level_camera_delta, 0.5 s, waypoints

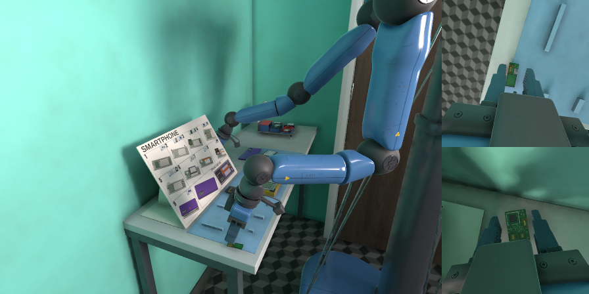R -84 497 1161, -54 84 4, 8 0 100, 50. L 8 487 572, -31 94 11, 33 0 94, 30. Base. Camera 1309, -2 36 93, 100 5 0

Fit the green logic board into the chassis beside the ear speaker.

R500516500499500499500 L500500500500501500500 B500500500
